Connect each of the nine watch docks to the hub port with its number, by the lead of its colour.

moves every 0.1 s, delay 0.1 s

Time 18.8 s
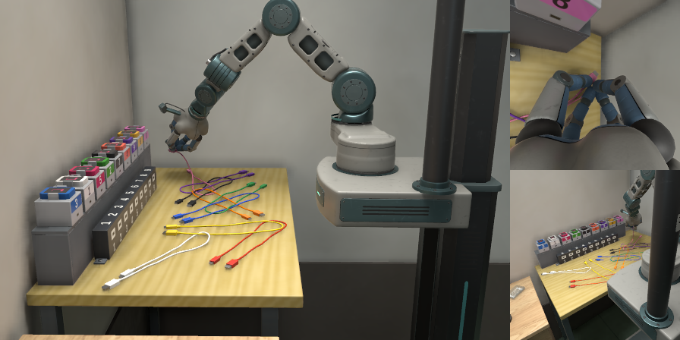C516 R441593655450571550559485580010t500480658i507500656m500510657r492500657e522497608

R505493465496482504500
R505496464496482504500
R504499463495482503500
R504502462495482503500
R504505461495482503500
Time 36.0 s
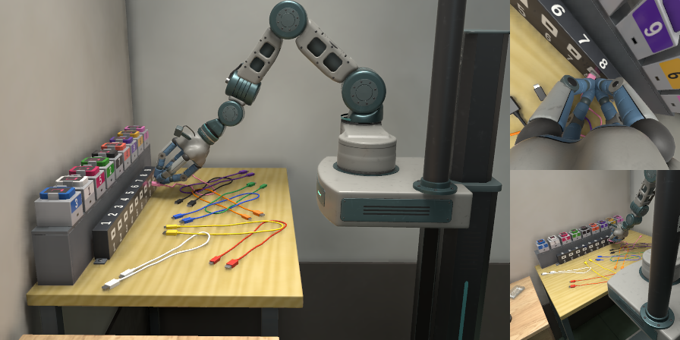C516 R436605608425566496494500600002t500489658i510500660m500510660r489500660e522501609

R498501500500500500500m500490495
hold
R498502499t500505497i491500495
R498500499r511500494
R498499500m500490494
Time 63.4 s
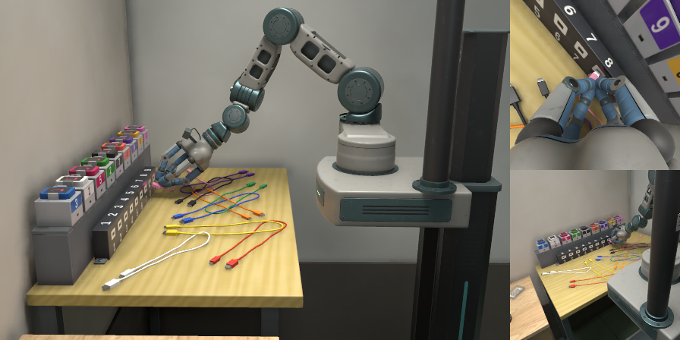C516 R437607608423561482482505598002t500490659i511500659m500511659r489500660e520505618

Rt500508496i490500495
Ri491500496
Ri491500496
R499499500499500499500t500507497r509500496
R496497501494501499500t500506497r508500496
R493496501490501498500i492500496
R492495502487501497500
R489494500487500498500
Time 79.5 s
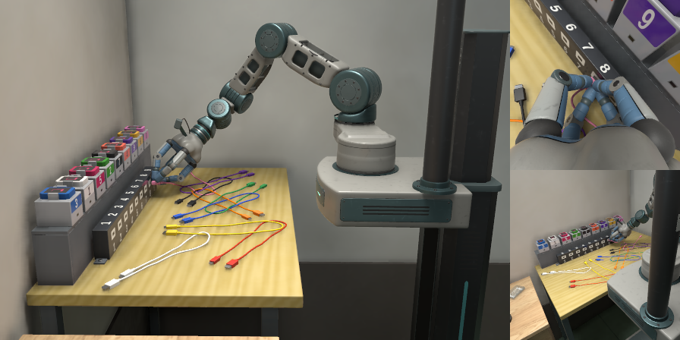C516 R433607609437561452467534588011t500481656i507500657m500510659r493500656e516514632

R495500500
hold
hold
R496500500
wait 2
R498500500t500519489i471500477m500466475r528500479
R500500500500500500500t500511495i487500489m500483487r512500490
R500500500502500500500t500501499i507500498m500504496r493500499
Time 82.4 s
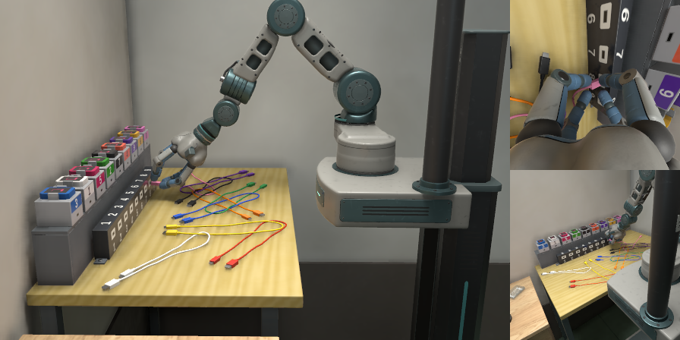C516 R436606605429571500450450571024t500478657i522500657m500521657r478500658e520499604

R501503500
Rm500495500r506500500
Rt500505500i495500500m500495500r505500500
R500500500t500501500i499500500m500499500r502500499
Rt500507496i489500494m500489494r512500493
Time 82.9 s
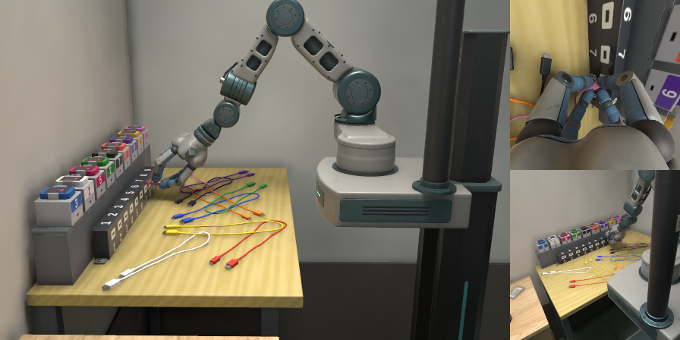C516 R436607605429571501451450572012t500484658i517500657m500516658r484500658e520499603

R498498500t500514493i480500489m500480489r522500488
R497498500t500514493m500480489r522500488
R497498499t500514493i483500491m500482490r522500488
Ri483500490m500482489r522500486
R497499500t500513493i485500491m500484490r521500488
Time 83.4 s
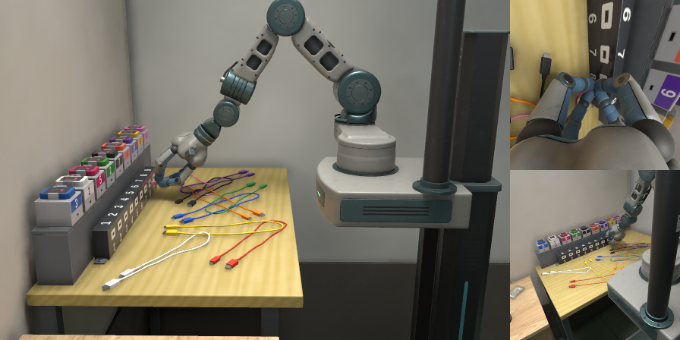C516 R436606604430571501451450572004t500487656i510500655m500510655r487500657e520499603

Rt500512494i486500492m500486491r519500489
Rt500510494i488500493m500487492r517500490
R495500500t500510495i489500494m500488493r517500491
R494501500r516500491
R492501500
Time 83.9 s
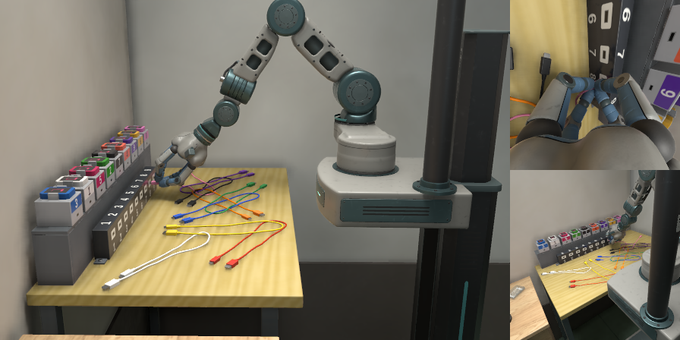C516 R436606605430571501451451572004t500486656i510500655m500510655r487500657e520499603

R490501500t500510495
R489501500
R489501500t500508496i492500496m500491495r514500493
R490501500t500506497i495500497m500494497r511500495
Rt500505498i496500498m500496498r509500496
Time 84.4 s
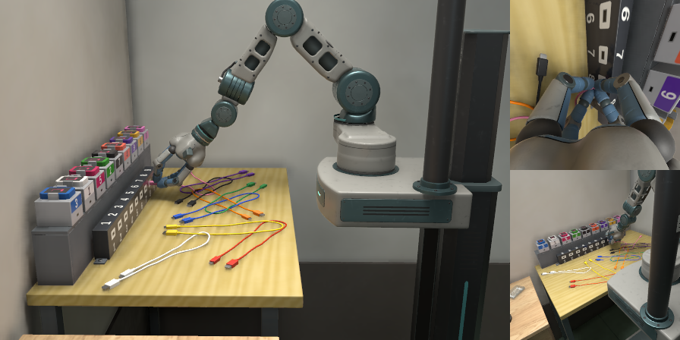C516 R435606605430571501451451572005t500486657i510500655m500510655r487500657e519499604

hold
hold
R496500500t500505498i498500499m500497498r508500496
R500500500t500504498
R500500500t500501499i501500500m500501500r504500498
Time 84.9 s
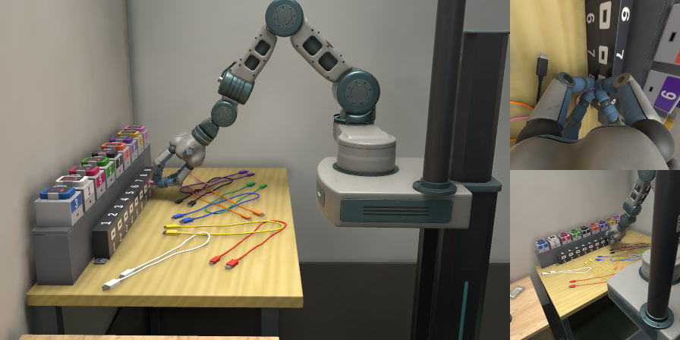C516 R435606604430571501451450572006t500486657i511500655m500511655r486500657e519499603

R500500500t500496500i507500501m500507501r497500499
Rt500493500i511500502m500511502r492500500
R500501500t500492501m500510502r491500500
Rr492500501
Rt500498501r496500501
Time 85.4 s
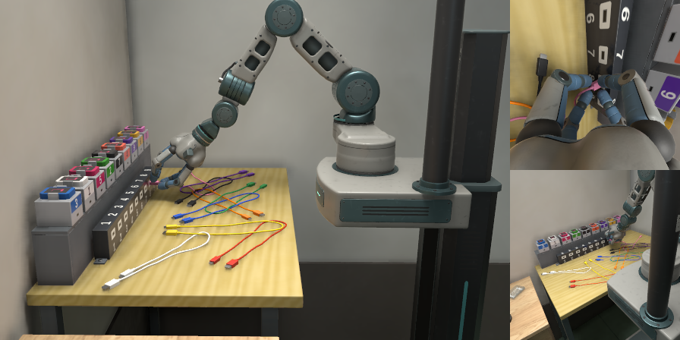C516 R435606605429571501451450572024t500477657i521500657m500521657r478500657e519499603

Rr499500500
hold
R501499500
hold
R503497500
R506495500
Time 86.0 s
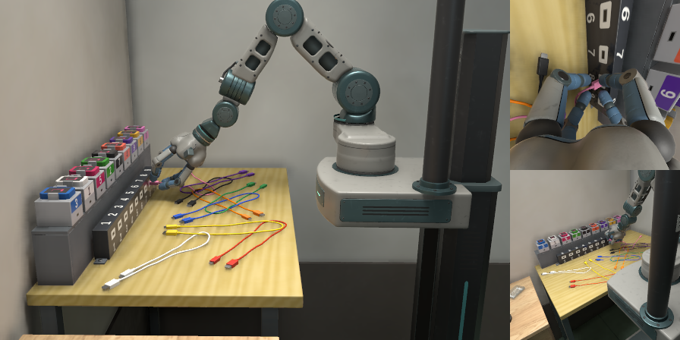C516 R436606605429571501451450572025t500477658i522500657m500522658r477500657e520499604

R510491500
R513489499
R515488499
R516488499
R514489500e520494499
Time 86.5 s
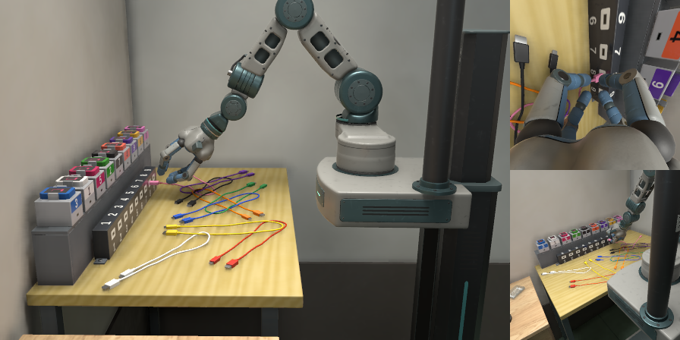C516 R443600604429571501451450572025t500477658i522500657m500522658r477500657e528493603

R510492499e515497499
R505496499e505497500
R501499499500500500500e502498499
hold
hold
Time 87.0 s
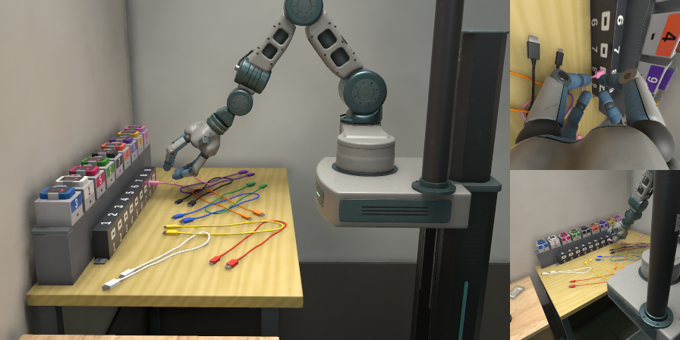C516 R445598604429571501451450572025t500477658i522500657m500522658r477500657e532492603

R500501500
hold
hold
R501499501
hold
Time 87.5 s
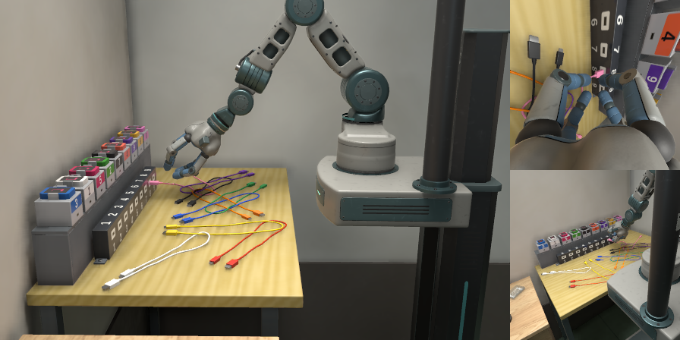C516 R445598604429571501451450572025t500477658i522500657m500522658r477500657e532492603

hold
R500500501
hold
hold
R502499501500503500500t500501499i499500500r501500500
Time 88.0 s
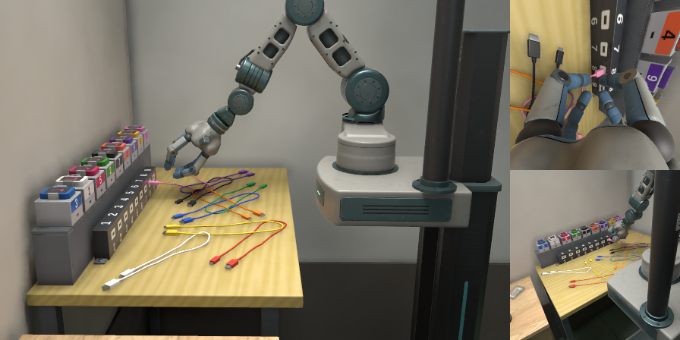C516 R445598605429571501451450572025t500477658i522500657m500522658r477500657e532492603

R504497502500506500500
R507496503499509499500t500501500
R510496505498513498500
R512495509498516498500
R512494512498518498500
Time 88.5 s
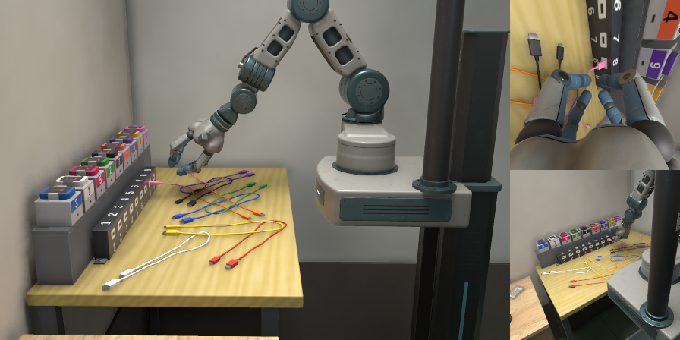C516 R450596608432572513465453581024t500478658i521500657m500522658r478500657e535490599

R512495514498519499500
R512496514498519499500
R511496515498519499500
R511496515498519498500m500499500
R511496516498519498500
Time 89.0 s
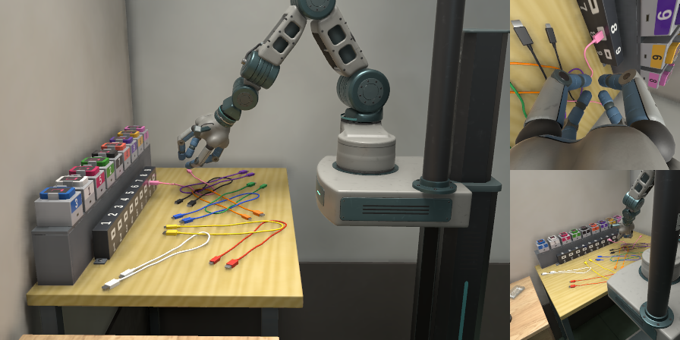C516 R456594616442575532494457590024t500478658i521500657m500522658r478500657e537488596

R511497516498519499500
R511497516498519499500
R511498516498519499500
R511498516498519500500
R511498516498519500500
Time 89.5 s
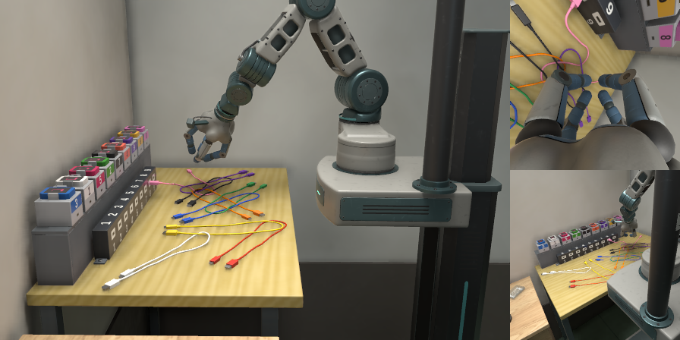C516 R462592625456577546525461589023t500478658i521500657m500521657r478500657e536489595

R511498516498519500500
R510498516497519500500
R510498515497519500500
R511498515498519500500
R510499514498518501500
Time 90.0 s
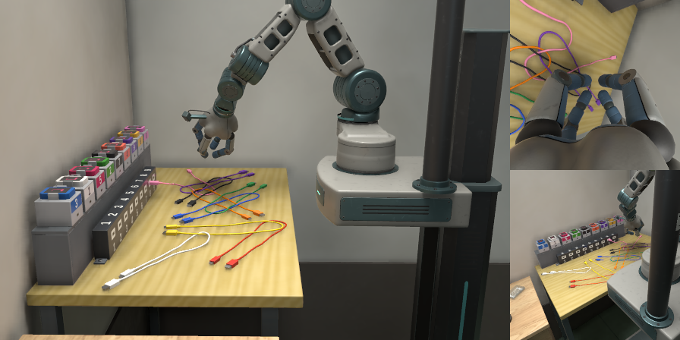C516 R468591634474580555554465577023t500478658i521500657m500521657r478500657e533489596

R510500514498519501500
R510500514498519501500e495507503
R510500515498519501500
R510500514498519501500
R509500514498519502500
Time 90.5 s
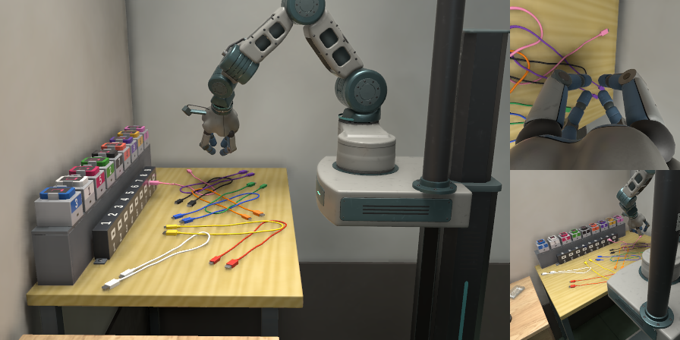C516 R474591642492582557578469555023t500478658i521500657m500521657r478500657e530492598

R508500513498518502500
R509500512498518502500
R508501512498519502500
R508502511499519502500
R508502511499518502500
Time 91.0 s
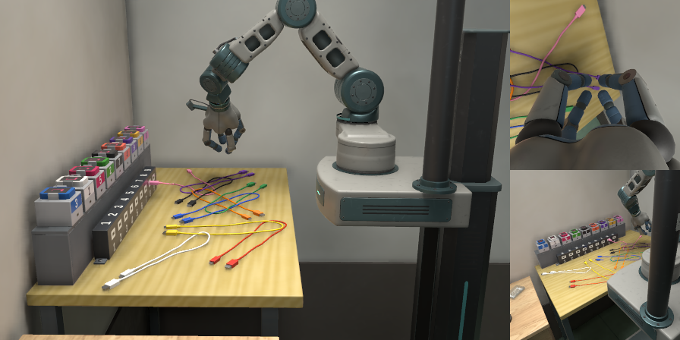C516 R479592648508584554593474526023t500478658i521500657m500521657r478500657e525494602

R507502511499518502500
R507503511499519502500
R507503511499519502500
R506504510499519502500
R505504509499519503500
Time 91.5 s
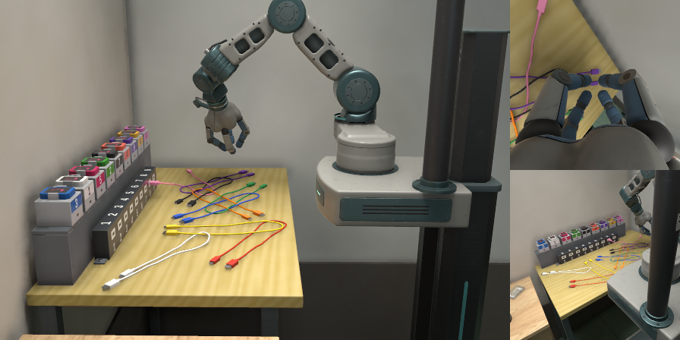C516 R483593653521585548597478497023t500478658i521500657m500521657r478500657e521497605

R504506508500518503500
R504507507500518503500t500498500i502500500m500502500r498500500
R503508505500517502500
R502508503500516502500m500502500
R500507502500513502500
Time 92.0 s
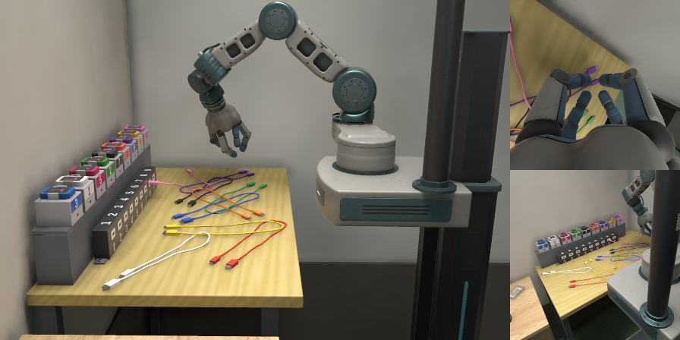C516 R485597657532587538591483462027t500477658i523500657m500523658r477500657e515502611

R500507500500510502500
R499506500500507501500
R499504499500504500500
hold
hold
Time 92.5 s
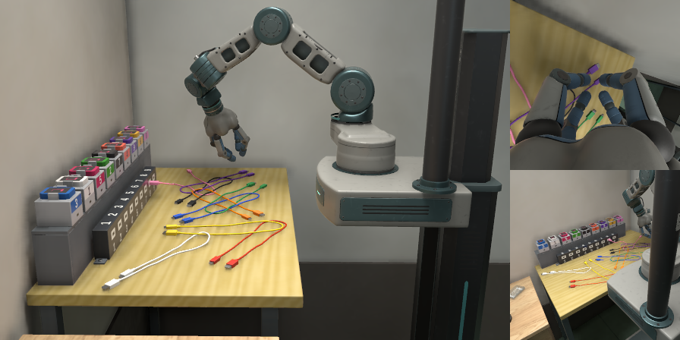C516 R485600656535587534586484452027t500477658i523500657m500523658r476500657e513504612

hold
R504502503501500499500
R507505506503500497500
R509510508506499494500
R510514508509499491500
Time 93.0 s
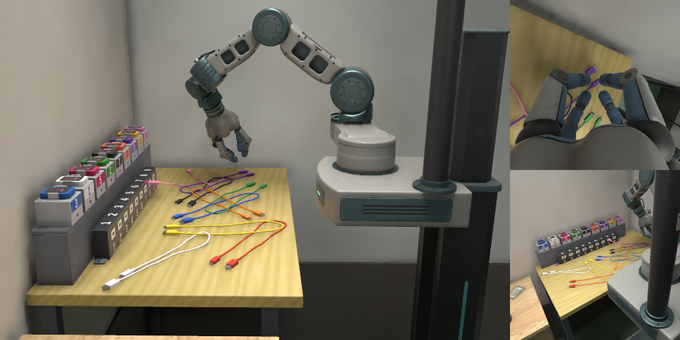C516 R487602659539584537586482452027t500477658i523500657m500523658r476500657e511506612

R509516507510498490500
R508516505509498491500
R506516503507499494500
R504514502504499497500
R503511502502500498500e498512499
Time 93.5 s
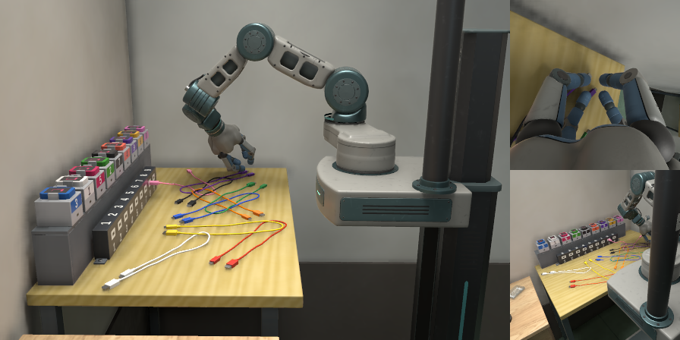C516 R491610662548573549584478451027t500477658i523500657m500523658r476500657e501515609

R501509501
R501507500
R500504500
hold
Rr499500501
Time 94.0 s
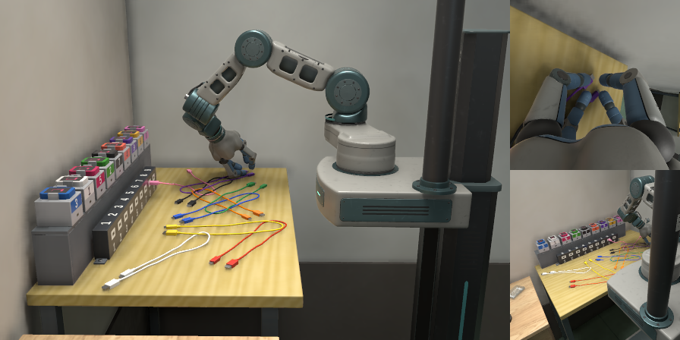C516 R492613662549572549584478450027t500477658i523500657m500523658r478500656e501519609

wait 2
Rt500506500i496500500m500495500r503500501
hold
R500501500t500506500m500495500r504500501
Rt500506500i496500500m500495500r505500500
Rt500500499i496500500m500495500r505500500
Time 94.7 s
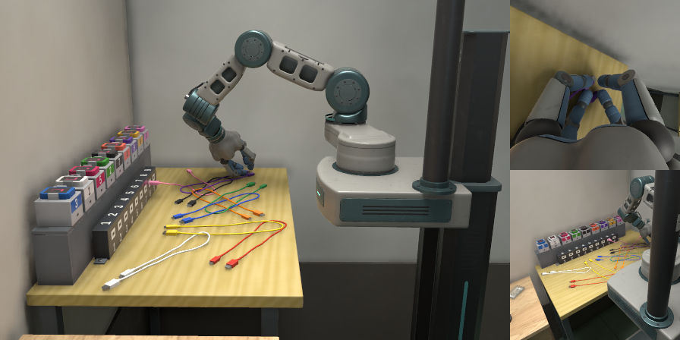C516 R492613662549572549584478450016t500482658i519500657m500518658r481500658e501519609

Ri496500500m500495500r506500499
Ri496500500m500495500r506500499
Ri496500501m500495500r506500500
Ri496500500m500495500r505500500
Ri495500500m500494500r505500500
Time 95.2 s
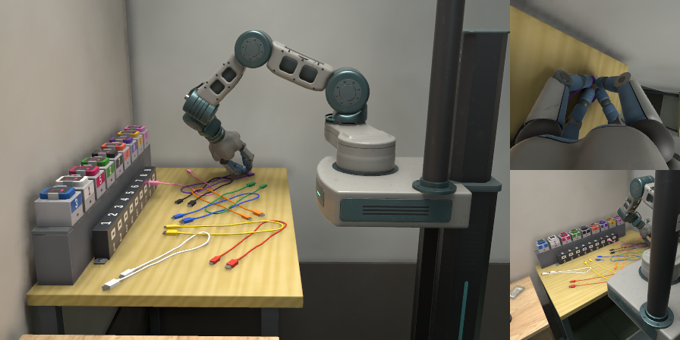C516 R492613662549572550584478450012t500480658i514500658m500512658r488500658e501519609

Rt500501500i494500500m500494500r506500500
Rm500494499r506500499
Ri493500499
Rt500509495i486500491m500483490r516500490
Rt500518490i474500482m500471480r528500481
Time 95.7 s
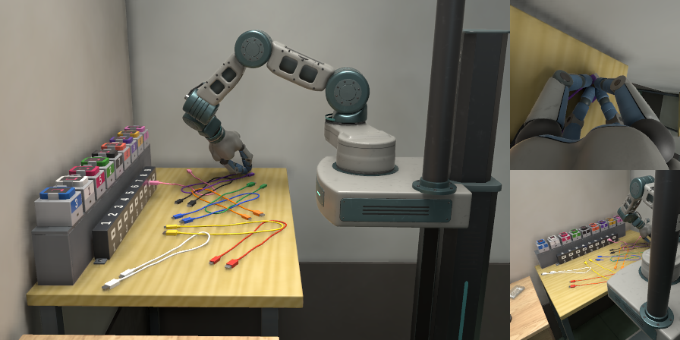C516 R492613662549572550584478450011t500480658i510500659m500510660r490500659e501519609

Rt500524485i465500472m500462470r537500471
Ri467500474
Rt500518490i475500482m500469478r528500480
Rt500512494i483500489m500477486r519500488
R500501500t500510495i486500491m500480488r516500490
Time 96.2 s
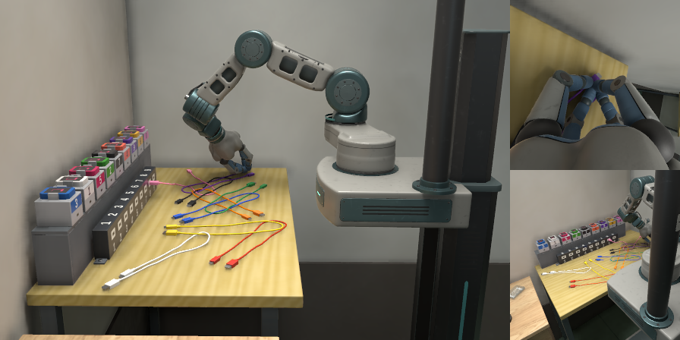C516 R492613662549572550584478450009t500482657i508500656m500510659r492500657e501519609

hold
hold
R500500500r517500490
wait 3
R500499500
R500497500
R500495500
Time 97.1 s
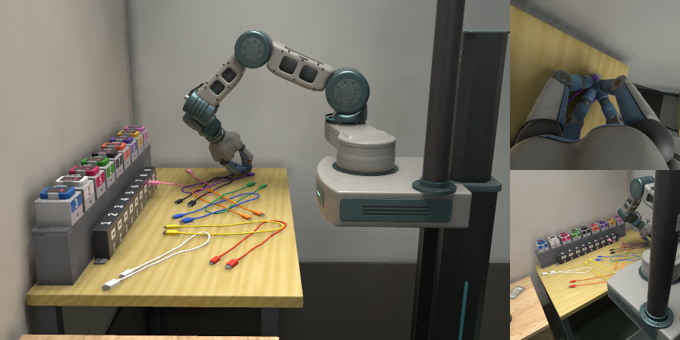C516 R492613662549572550584478450010t500481657i508500656m500511659r492500657e501519609

R500495500
R501493501
R502488502
R503485503
R504484503
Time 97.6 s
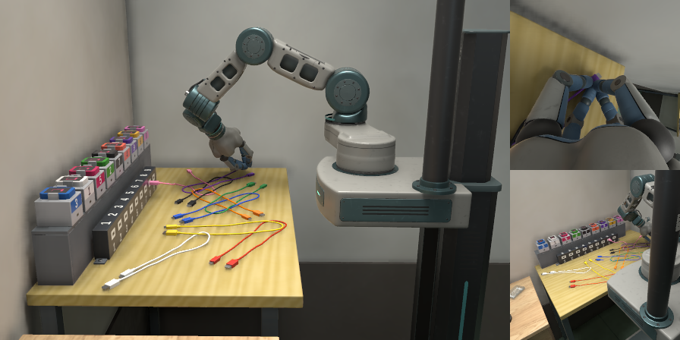C516 R492609663548572550584478450010t500481657i508500656m500511659r492500657e502515610

R504486503
R503490503
R502495502
R501498501
hold
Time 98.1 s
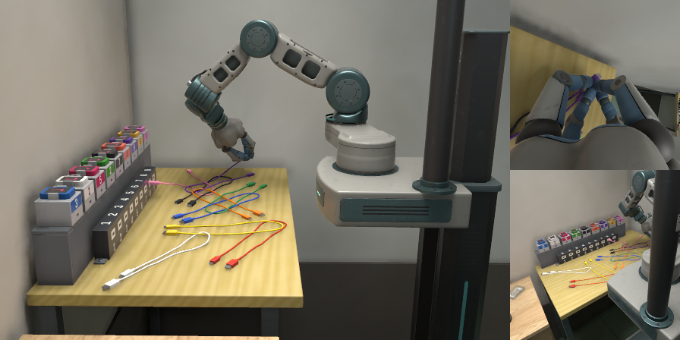C516 R494603664548572549584478450010t500481657i508500656m500511659r492500657e504512610

R500500499
hold
R499499500500498500500
R499496502501496501500
R499493503501493502500
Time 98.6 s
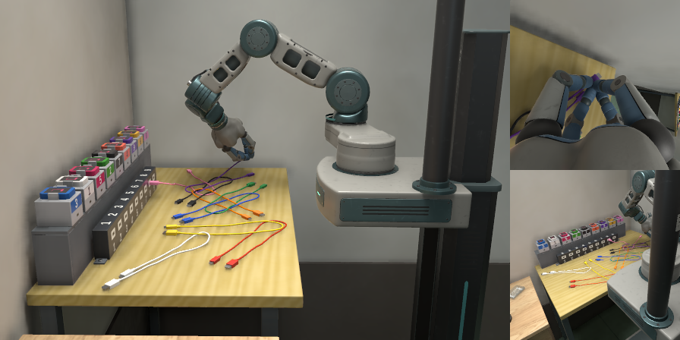C516 R493603664548572550585478452010t500481657i508500656m500511659r492500657e505511610

R498490503501489503500
R496488502502485503500
R492487501502482504500
R490488499502481504500
R489489498501481504500t500512494i484500490m500477486r518500489
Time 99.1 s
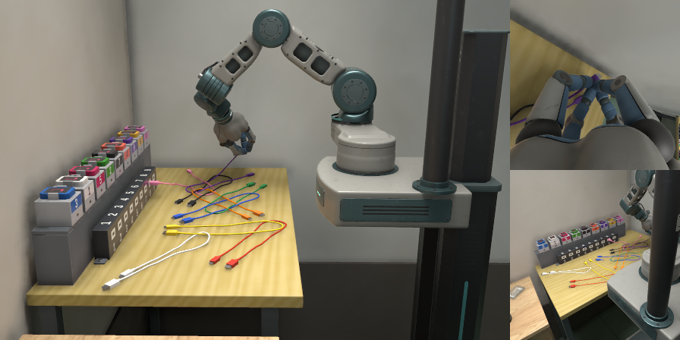C516 R490597666529573562595484474010t500481657i508500656m500511659r492500657e516503606

R487490497501481504500t500511495i486500491m500479487r517500490
R486490496501481504500t500512494i484500490m500477486r518500489
R486491494501481505500t500511495i486500491m500479487r517500490
R485493492500481505500
R485494492500481505500t500513494i482500489m500475485r520500488
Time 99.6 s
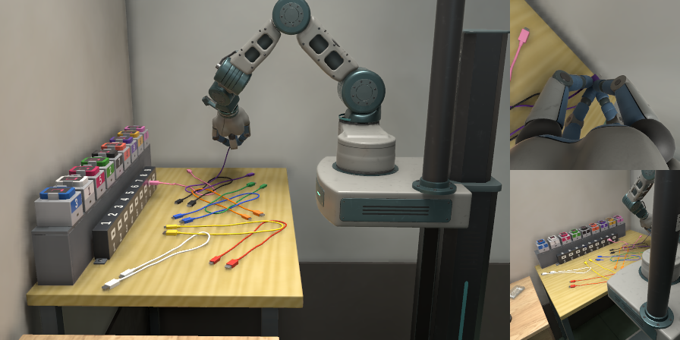C516 R482592663500572569599492508010t500481657i508500656m500511659r492500657e527496603

R485494492499481504500t500512494i484500490m500477486r518500489
R485495491499480504500t500514493i481500488m500473483r522500486
R484496490499480505500t500516491i478500485m500470480r525500483
R484497489498481505500t500518490i475500482m500467477r528500480
R484498488498481504500t500521488i472500479m500464474r531500477
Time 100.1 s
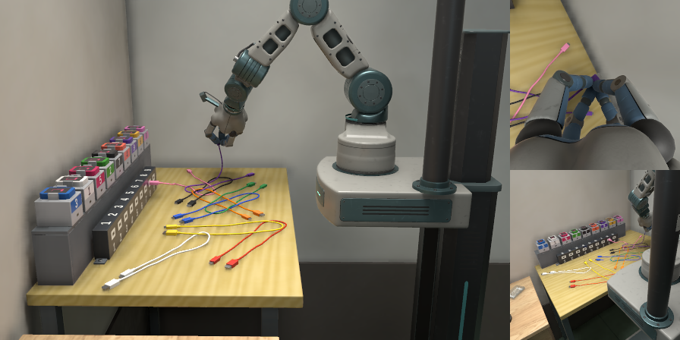C516 R473590658471572563591500543010t500482657i507500656m500511659r492500657e538491604

R484498488498481504500t500523486i470500476m500462470r533500474
R484499487498481504500i470500477e518498505
R485500486497481504500
R485501486497481504500t500522487m500462471
R485502486496480503500
